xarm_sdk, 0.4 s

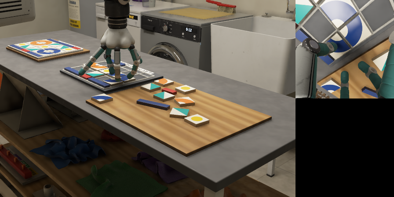R 534 -55 54, 1 0 -100, -35 -94 -1, 58, tips 0 -37 147, 112 -36 130, 22 30 147, -22 30 147, -113 -37 129. Base. Camera -452 -782 436, 79 49 -36, 53 -85 1
arm.set_servo_cartesian([534.1, -55.1, 54.3, -179.7, -0.4, -20.4])
arm.set_gripper_position(312)
arm.move_thumb(0.0, -36.7, 147.0)
arm.move_index(111.9, -36.4, 129.8)
arm.move_middle(21.8, 29.9, 147.1)
arm.move_ring(-22.1, 30.2, 146.9)
arm.move_little(-113.0, -36.8, 128.9)
base.move(0.0, 0.0, 0.0)

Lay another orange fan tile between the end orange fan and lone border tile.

arm.set_servo_cartesian([528.5, -140.3, 62.6, -179.7, -0.3, -26.8])
arm.move_thumb(0.0, -36.6, 147.0)
arm.move_index(112.4, -36.6, 129.1)
arm.move_middle(21.9, 30.1, 147.1)
arm.move_ring(-22.1, 30.4, 146.8)
arm.move_little(-112.0, -36.8, 129.2)
